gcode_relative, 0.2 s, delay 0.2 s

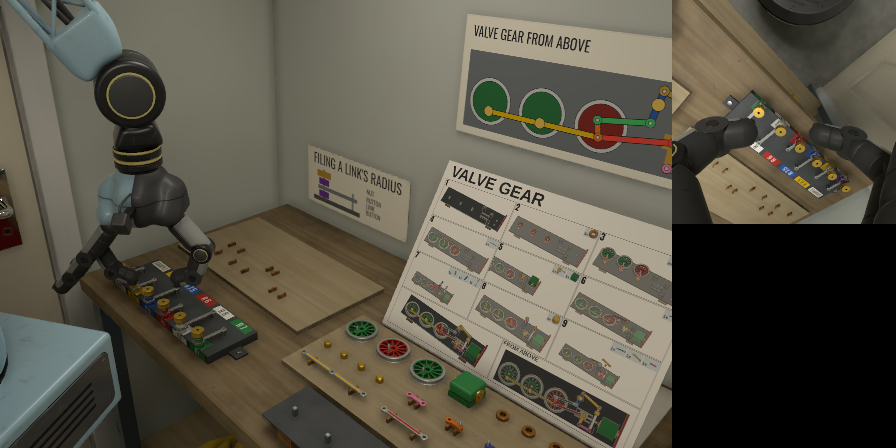R 434 3 160, 1 1 -100, -21 98 1, 45, tips 0 -36 158, 30 119 162, 0 33 160, -30 122 160. Base. Camera -212 -430 612, 87 23 -44, 26 -97 1

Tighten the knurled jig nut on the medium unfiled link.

G91 G1 X-0.5 Y0.5 Z0.0 A0.0 B0.0 C0.0 S45.2
M100 (index) 0.0 -0.3 0.0
